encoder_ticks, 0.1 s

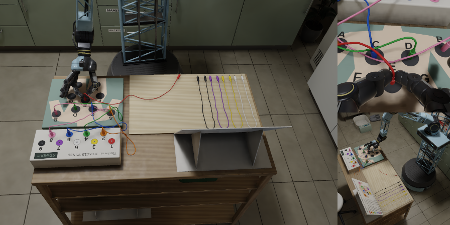R joints 34 62 -5 109 -35 -41 101, 713 -398 859, 72 -13 -69, -15 -99 3, 1, tips 0 -14 175, 30 94 176, 0 10 177, -30 94 176. Torso joints 654. Base. Camera 1691 -246 1970, -58 16 -80, 19 98 6
2432,2750,1986,3283,1650,1587,3192,1,0,-14,175,30,94,176,0,10,177,-30,94,176,654,0,0,2048

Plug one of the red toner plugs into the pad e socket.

2433,2746,1987,3286,1648,1595,3194,0,0,-9,173,30,99,174,0,0,174,-30,99,174,653,0,0,2048
